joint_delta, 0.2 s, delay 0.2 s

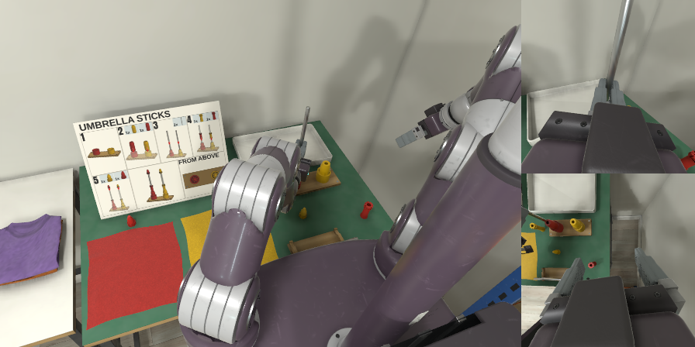R joints 52 14 22 104 49 36 -101, 390 -457 1051, 49 9 -87, 17 -99 0, 94. L joints -38 48 55 59 0 -72 -1, 536 -185 955, 79 -61 -1, -61 -79 -1, 11. Torso joints 745. Base. Camera -156 227 1680, 63 -26 -74, -33 -94 5

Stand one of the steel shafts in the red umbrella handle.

L499538496476501490500489 B500500500
